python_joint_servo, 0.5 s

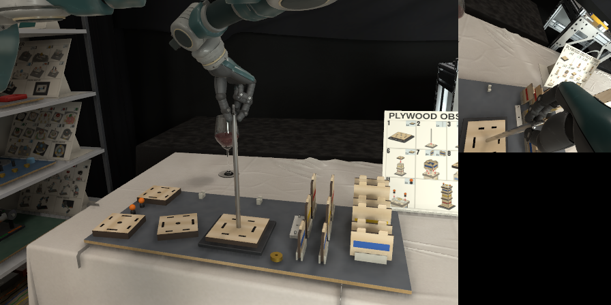R joints 92 74 -104 127 45 -80 93, 471 -289 330, -1 0 -100, 85 -53 -1, 7, tips 14 34 124, 23 54 124, 6 58 126, -10 42 56, -22 42 51. Torso joints 808. Base. Camera -344 -565 498, 90 32 -29, 32 -95 -5
arm.servo_j([1.599, 1.289, -1.818, 2.222, 0.794, -1.391, 1.625])
arm.gripper.move(0.007)
arm.move_thumb(0.014, 0.034, 0.124)
arm.move_index(0.023, 0.054, 0.124)
arm.move_middle(0.006, 0.058, 0.126)
arm.move_ring(-0.010, 0.042, 0.056)
arm.move_little(-0.022, 0.042, 0.051)
torso.move(0.808)
base.move(0.000, 0.000, 0.000)

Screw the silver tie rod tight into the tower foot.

arm.servo_j([1.587, 1.469, -1.796, 2.150, 1.047, -0.865, 0.717])
arm.gripper.move(0.012)
arm.move_thumb(0.014, 0.033, 0.124)
arm.move_index(0.023, 0.058, 0.124)
arm.move_middle(0.006, 0.061, 0.126)
arm.move_ring(-0.010, 0.042, 0.057)
arm.move_little(-0.022, 0.041, 0.052)
